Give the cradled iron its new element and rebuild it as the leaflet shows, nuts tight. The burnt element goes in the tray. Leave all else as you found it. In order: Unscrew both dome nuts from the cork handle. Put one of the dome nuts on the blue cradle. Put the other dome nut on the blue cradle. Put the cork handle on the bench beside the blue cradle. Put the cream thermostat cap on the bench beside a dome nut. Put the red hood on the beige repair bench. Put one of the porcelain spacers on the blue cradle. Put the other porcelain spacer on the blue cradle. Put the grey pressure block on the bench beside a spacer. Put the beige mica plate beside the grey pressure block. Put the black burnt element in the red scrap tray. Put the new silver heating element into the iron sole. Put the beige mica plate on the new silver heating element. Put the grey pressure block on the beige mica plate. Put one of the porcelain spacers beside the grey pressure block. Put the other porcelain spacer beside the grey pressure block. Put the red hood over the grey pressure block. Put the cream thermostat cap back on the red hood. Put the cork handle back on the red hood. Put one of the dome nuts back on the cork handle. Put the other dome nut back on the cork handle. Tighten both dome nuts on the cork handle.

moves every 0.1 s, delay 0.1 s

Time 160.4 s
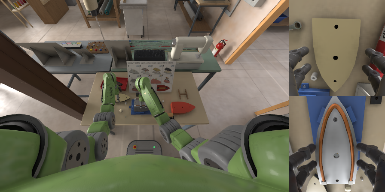C560 R499685339501600500501500400074t519454647i518544647m482547647r482451647e535637272 L439700362500600500499500600104t519560647i518440647m482440647r482560647e447635285 E500560

hold
hold
hold
R501499497 L501506498
R501500496501499500500 L501512496
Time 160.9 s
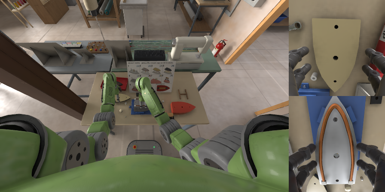C560 R499685339501600500501500400074t519454647i518544647m482547647r482451647e535637272 L439700362500600500499500600104t519560647i518440647m482440647r482560647e447635285 E500560

R501502497 L501512496
R501503499 L501507498t500495500i500501500m500502500r500497500
R501503499 L501503499t500492500i500507500m500508500r500492500
R501503499 Lt500494500i500510500m500510500r500495500
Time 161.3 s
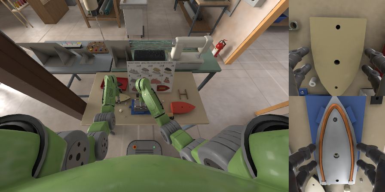C560 R499687339501600501502501400074t519454647i518544647m482547647r482451647e536637271 L439705361500600500499500600101t519557647i518441647m482441647r482558647e447636285 E500560

R501502499 Lt500498500i500504500m500505500r500495500
Lt500502500i500499500m500503500r500495500
Lt500490501i500519500m500519500r500479500
Lt500474499i500541495m500540494r500460495
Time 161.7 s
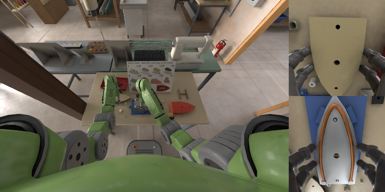C560 R499688339501600501502501400074t519454647i518544647m482547647r482451647e536638271 L440705361500600500499500600093t519555647i518446647m482449647r482551647e447636284 E500560

Lt500462495i500556486m500554485r500446486
Lt500466495i500550488m500550487r500449487
Lt500470497i500544492m500543491r500455491
Lt500477498i500536495m500536494r500463494
L500497499t500483499i500527497m500527497r500472497
L500494499t500489500i500519499m500519499r500480499
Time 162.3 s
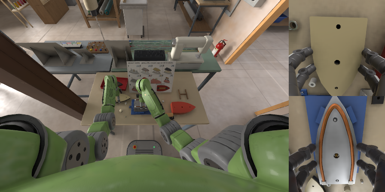C560 R499688339501600501502501400074t519454647i518544647m482547647r482451647e536638271 L440705361500600500499500600087t519552647i518449647m482452647r482550647e447636284 E500560

L501488499t500493501i500513500m500513500r500486500
L501484499t500495500i500509500m500509500r500490500
L501488499t500496500i500507500m500507500r500491500
Rt499516499i501474496m501470496r501532496 Lt500493500i500510500m500510500r500487500
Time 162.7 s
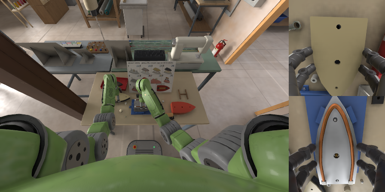C560 R499688339501600501502501400074t519454647i518544647m482547647r482451647e536638271 L440701361500600500499500600089t519554647i518449647m482451647r482551647e447635284 E500560

Lt500490501i500515500m500515500r500482500
Lt500488500i500519499m500519499r500479499
R500500499t500517498i501474496m501469495r501533495 L501498499t500487500i500520499m500520499r500478499
R500509499 L501494499i500521499m500521499
R500519499 L501490499i500520500m500520499
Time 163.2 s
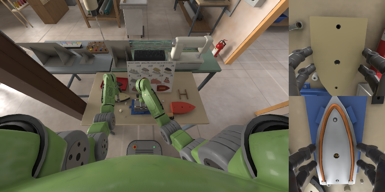C560 R499688339501600501502501400074t518454647i518544647m482547647r482451647e536638271 L439700361500600500498500600088t519553647i518449647m482451647r482550647e447635284 E500560

R501524498 L500492499t500489500i500519500m500519499r500479499
R501523499i501474496m501470496r501532496
R501517499500500501500t499516499i501475496m501470496r501531496 Lt500490500i500518499m500518499r500481499
R501511499
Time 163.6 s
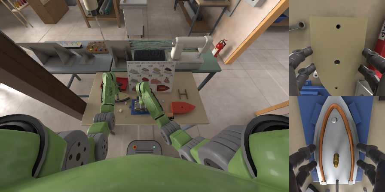C560 R499698339501600501502501400074t519454647i518544647m482547647r482451647e536640271 L439698361500600500499500600088t519553647i518449647m482451647r482550647e447635284 E500560

R501505499500500500500i501475496m501471496r501531496 Li500517499m500517499
R501502499t500512499i501481498m501478498r501524498 Li500516500r500482499
Rt500504500i500494500m500492500r500508500 Lm500516499
Rt500499500i500501500m500501500r500499500 L501499499t500491500r500483499
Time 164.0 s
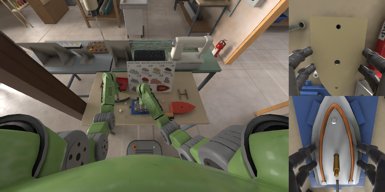C560 R499701339501600500502500400075t518454647i518544647m482548647r482451647e536640271 L439698361500600500499500600088t519553647i518449647m482451647r482550647e447635284 E500560

Rt500499500m500501500r500499500
Rt500499500i500502500m500502500r500499500
Rt500498500i500502500m500502500r500498500
Rt500494500i500508500m500506500r500495500 Li500515500m500514500r500483500
Rt500494500i500510500m500507500r500493500 Li500514500r500484500
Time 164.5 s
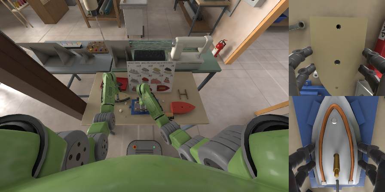C560 R499701339501600500502500400080t518450647i518547647m482550647r482448647e536640271 L439698361500600500499500600088t519553647i518449647m482451647r482550647e447635284 E500560

Ri500510500m500507500r500496500 Lt500492501
Ri500504500m500501500r500500499 Lt500491501i500515500m500515499
Ri500500499r500502500
Rm500498500r500502500 Lt500489500i500517500m500517499r500481499
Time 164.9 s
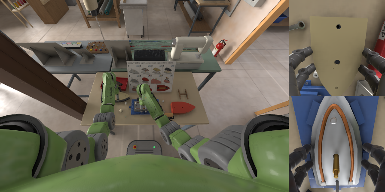C560 R499701339501600500502500400095t518445647i518556647m482556647r482444647e536640271 L439698361500600500499500600088t519553647i518449647m482451647r482551647e447635284 E500560

Ri500499500 Li500518500r500480499
Lm500517499
Lr500481499
R500496499 L503496498t500490500i500517500m500516499
R500478499 L514483494i500516500r500482500
R503460499t500502500i500498500m500498500r500502500 L527470489
R513457501t500507500i500492500m500493500r500508500 L537469485
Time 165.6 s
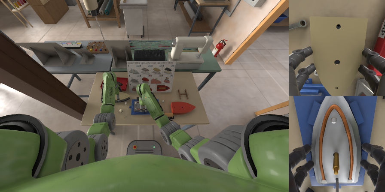C560 R499698339501600500502500400094t518445647i518555647m482555647r482445647e536640270 L442695360500600500499500600088t519553647i518449647m482451647r482550647e448635283 E500560

R524464504t500511500i500489500m500489500r500511500 L543477482
R537479509i500489500m500489500r500512500 L547486482
R546494512t500506500i500489500m500489500r500512500 L549491482
R550502514t500504500i500488500m500489500r500512500 L550494482
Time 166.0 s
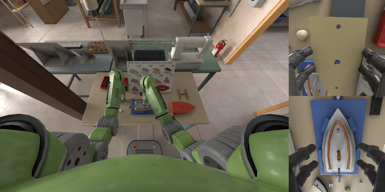C560 R508683342500600501502501400074t518455647i518545647m482546647r482455647e539637272 L459685354500600501498499600088t519553647i518449647m482451647r482550647e454635278 E500560

R550503513t500505500i500488500m500488500r500512500 L548496482
R549507512t500506500i500488500m500488500r500512500 L548497481500499499500
R547513511500499500500t500510500i500488500m500488500r500512500 L548497480
R542522510t500512500i500493500m500489500r500506500 L548497480
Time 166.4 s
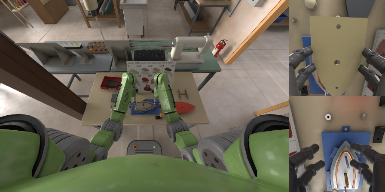C560 R529685347500600500502500400054t518461647i518531647m482532647r482469647e544637272 L479683346500600500498500600088t519553647i518449647m482451647r482550647e459636273 E500560

R536530509t500513500i500494500m500494500r500506500 L544499482
R531533508t500504499i500494499m500494499r500506499 L530507488
R525530506t500514495i500477492m500478492r500523492 L513513495
R514518503t500505500i500499500m500499500r500501500 L502511498
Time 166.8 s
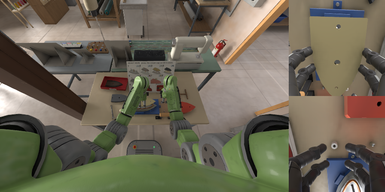C560 R545697352499600499503499400032t518474647i518522647m482522647r482478647e548638275 L497684340500600501498499600088t519553647i518449647m482451647r482550647e463637271 E500560

Rt500511497i500489496m500488496r500511496
Rt500498502i500510503m500510503r500490503 L498499499500500499500
hold
Rt500495502i500509503r500491503
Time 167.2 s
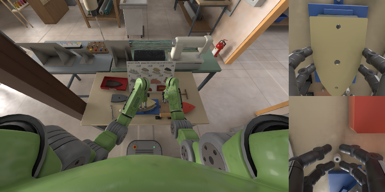C560 R549702352500600500503500400012t518484645i518512644m482512644r482488644e550639275 L498687339500600500497500600088t519553647i518449647m482451647r482550647e464638271 E500560

hold
hold
hold
hold
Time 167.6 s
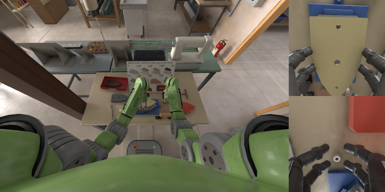C560 R549702353500600500503500400025t518479646i518521647m482520646r482480647e549639275 L498687339501600500498500600088t519553647i518449647m482451647r482550647e463638271 E500560

hold
hold
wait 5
L499500498
hold
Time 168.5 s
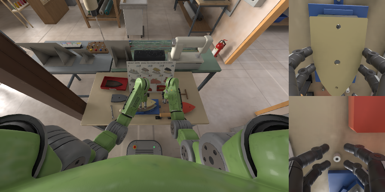C560 R549702353500600500503500400026t518479646i518521647m482521646r482479647e549639275 L498687339501600500498500600088t519553647i518449647m482451647r482550647e464638271 E500560

hold
hold
R499507499
R499514499 L500500499
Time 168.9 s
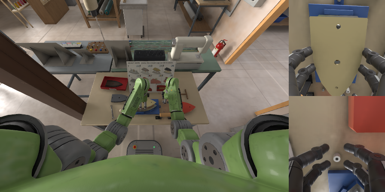C560 R549702353500600500503500400026t518479647i518521647m482521646r482479647e549639275 L497687339501600500498500600088t519553647i518449647m482451647r482550647e463638271 E500560

R499513499 L500502499
R499508500t500503500i500497500m500498500r500503500 L500503499
R500504499t500505500i500495500m500496500r500505500 L499504499
Ri500495500r500505500 L499504499
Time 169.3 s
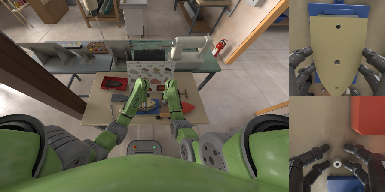C560 R549707353500600500503500400023t518480646i518520647m482520646r482481647e549640275 L498688339501600500498500600088t519553647i518449647m482451647r482550647e463638271 E500560

Rt500504500i500495500m500496500r500504500
Rt500503499i500495499m500496499r500505499
Rt500512496i500483493m500484494r500517493
Rt500519491i500473486m500473487r500527486
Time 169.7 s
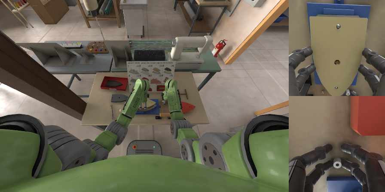C560 R549707353500600500503500400012t518486646i518514646m482515646r482486646e549640276 L498689339501600500498500600088t519553647i518449647m482451647r482550647e463638271 E500560

Rm500474487r500526486
Rt500493503i500510504m500500501r500498501
R499497499t500492503i500511505m500501502r500497502
R499494499r500497502
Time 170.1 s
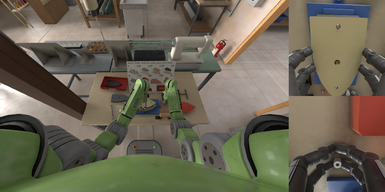C560 R549707353500600500503500400000t518491645i518507643m482514646r482486646e549640275 L497689339501600500498500600088t519553647i518449647m482451647r482550647e463638270 E500560

R500488499
R500485499500501499500
R500489500i500500501r500501499
R499496499500500500500i500499500m500499499
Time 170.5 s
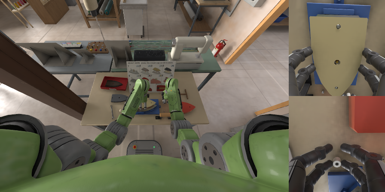C560 R549703353501600500502500400013t518485646i518514647m482515647r482484647e549640275 L497689339501600500498500600088t519553647i518449647m482451647r482550647e463638270 E500560

Rt500501500
R500499499i500500499r500501499
Rr500502500
hold
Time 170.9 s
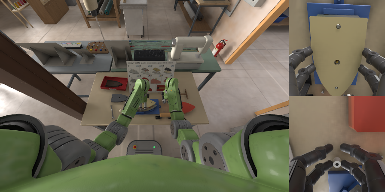C560 R549702353500600500502500400011t518486646i518514646m482514647r482485646e549639275 L497689339501600500498500600088t519553647i518449647m482451647r482550647e463638270 E500560

hold
hold
Rr500502499
L500503499
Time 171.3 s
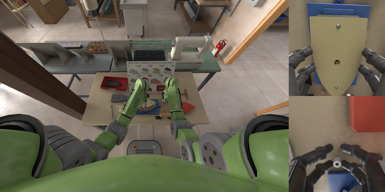C560 R549702353500600500502500400012t518486646i518514646m482515647r482485647e549639275 L497689339501600500498500600088t519553647i518449647m482451647r482550647e463638270 E500560

L500512499
Rm500498499 L500519499
L499521499
L499517499
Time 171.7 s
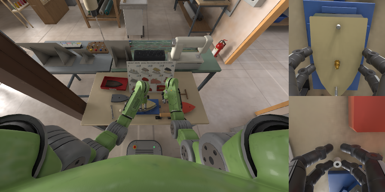C560 R549702353500600500502500400012t518486646i518514646m482515647r482486647e549639275 L498695339501600500498500600088t519553647i518449647m482451647r482550647e463639270 E500560

L499511499
Rm500498500 L500507499
Rr500502500 L500503499
L499501499t500495500i500509500m500509500r500491500
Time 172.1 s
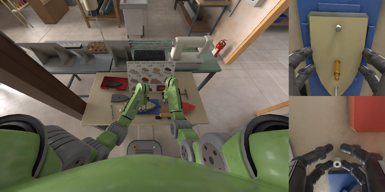C560 R549702353500600500502500400012t518486646i518514646m482515647r482486647e549639275 L498700339501600500498500600088t519553647i518449647m482451647r482550647e463640270 E500560

L499500499t500499500i500501500m500501500r500499500
Rr500503499 Lt500501500i500499500m500499500r500501500
Rm500497499 Lt500501500i500499500m500499500r500501500
Lt500502500i500498500m500498500r500502500
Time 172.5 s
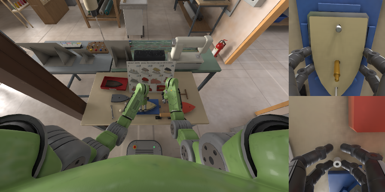C560 R549702353500600500502500400012t518486646i518514646m482515647r482486647e549639275 L497701339501600500498500600091t519554647i518447647m482449647r482552647e463641270 E500560

Lt500503500i500498500m500498500r500503500
Lt500505500i500494500m500493500r500506500
Lt500503500i500495500r500505500
Li500497500
hold
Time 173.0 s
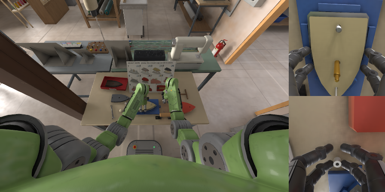C560 R549702353500600500502500400012t518486646i518514646m482514647r482486647e549639275 L497701339501600500498500600101t519559647i518442647m482444647r482557647e463641270 E500560

hold
hold
Rr500502498
hold
hold
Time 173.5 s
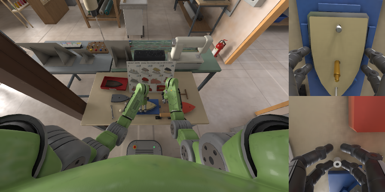C560 R549702353500600500502500400012t518486646i518514646m482514647r482486646e549639275 L497701339501600500498500600101t519559647i518442647m482442647r482558647e463641270 E500560

hold
Rm500496498 L500476499
Rr500503500 L497455500t500497500i500502500m500502500r500498500
L484455505t500495500i500505500m500505500r500495500
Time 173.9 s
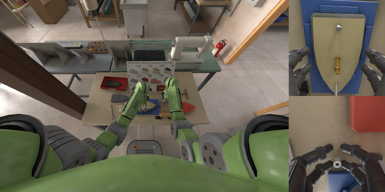C560 R549702353500600500502500400012t518486646i518514646m482514646r482486646e549639275 L497694339501600500498500600101t519559647i518442647m482442647r482558647e463640270 E500560

Rm500497499 L469469510t500488501i500516501m500516501r500484501
L457483516t500499500i500503500m500503500r500497500
L449496518t500503499i500497499m500496499r500504499
L447504519500501501500m500492499r500508499
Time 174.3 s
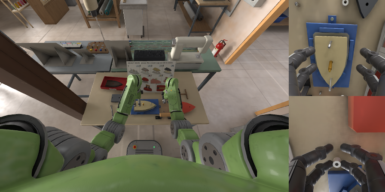C560 R549702353500600500502500400012t518486646i518514646m482513646r482485647e549639275 L483683345501600500498500600086t519552647i518450647m482451647r482549647e460637272 E500560

Rm500498499r500504499 L448510519
Rm500498500 L451516518t500501500i500498500
L453521516
L453524516
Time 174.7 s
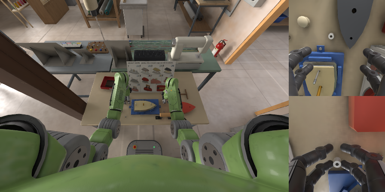C560 R549702353500600500502500400012t518486646i518514646m482514647r482486647e550639275 L462689353501600500498501600096t519556646i518445646m482445646r482556647e455636276 E500560

L454525516
L457523515501501501500
L463519513
L478511508
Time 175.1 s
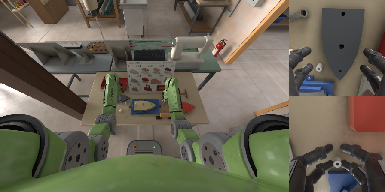C560 R549702353500600500502500400012t518486646i518514646m482514647r482486647e550639275 L443699359501600499499501600096t519556646i518444647m482444646r482556647e449636282 E500560

L492503502
hold
hold
hold
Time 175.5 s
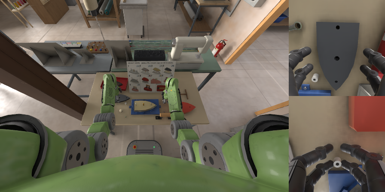C560 R549702352500600500502500400012t518486646i518514646m482514647r482486647e550639275 L439701361500600500499500600096t519556646i518444647m482444646r482556647e447636284 E500560

Rm500496499
hold
L501499500
hold
Rm500496498
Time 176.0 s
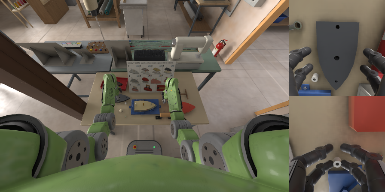C560 R549702352500600500502500400012t518486646i518514646m482514647r482486647e550639275 L439701361500600500499500600096t519556646i518444647m482444646r482556647e447636284 E500560

Rr500503499
hold
Rm500497499
L500500499
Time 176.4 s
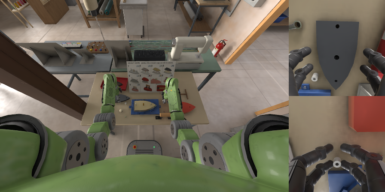C560 R549702352500600500502500400012t518486646i518514646m482514646r482486647e550639275 L439701361500600500499500600096t519556646i518444647m482444646r482556647e447636284 E500560

L500507499
L500514498
L500515498
L500511499
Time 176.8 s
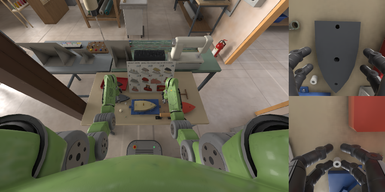C560 R549702352500600500502500400012t518486646i518514646m482514646r482486647e550639275 L439704361500600500499500600096t519556646i518444647m482444646r482556647e447636284 E500560

L500505499
hold
hold
Rr500503498 Lt500496500i500502500m500502500r500498500
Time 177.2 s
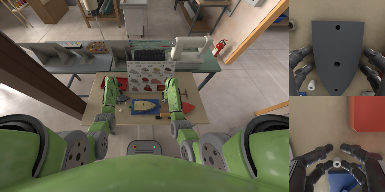C560 R549702352500600500502500400012t518486646i518514646m482514646r482486647e550639275 L439707361500600500499500600096t519556646i518444647m482444646r482556646e447636284 E500560

Lt500491500i500507500m500508500r500492500
Lt500487500i500512500m500512500r500488500
Li500512500m500512500r500488500
Lt500506500i500505500m500505500r500495500
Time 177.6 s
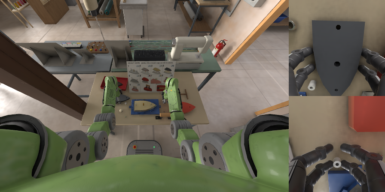C560 R549702353500600500502500400012t518486646i518514646m482514646r482486646e550639275 L439707361500600500499500600083t519549646i518450646m482451646r482549646e447636284 E500560

Rr500504499 Lt500503500i500506500m500505500r500495500
Lt500486500i500526498m500526497r500474497
Lt500469496i500546489m500545488r500455488
Rm500498499r500504499 Lt500464493i500554482m500552481r500445481
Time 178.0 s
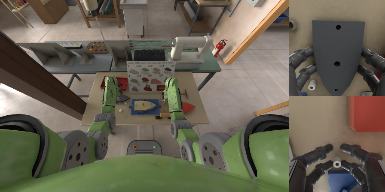C560 R549702353500600500502500400012t518486646i518514646m482514646r482486646e550639275 L440707361500600500499500600079t519549647i518454646m482456646r482546646e447636284 E500560

Rr500504499
Rr500503500
Rr500503500 L500498500t500467493i500551483m500550482r500448482
L500495500t500467494i500550484m500549483r500449483
